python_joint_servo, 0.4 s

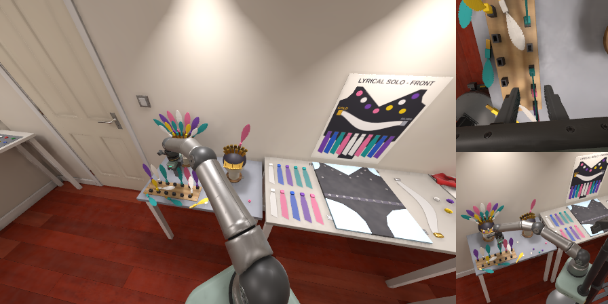R joints 1 71 22 48 -23 65 -36, 740 93 153, 0 0 -100, 80 -60 0, 36. Torso joints 593. Base. Head -27 40. Camera 8 111 875, 68 -35 -64, -45 -89 0
arm.servo_j([0.020, 1.231, 0.391, 0.837, -0.407, 1.134, -0.635])
arm.gripper.move(0.036)
torso.move(0.593)
base.move(0.000, 0.000, 0.000)
head.move(-0.472, 0.697)

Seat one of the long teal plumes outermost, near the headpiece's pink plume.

arm.servo_j([0.019, 1.234, 0.391, 0.835, -0.408, 1.131, -0.635])
arm.gripper.move(0.000)
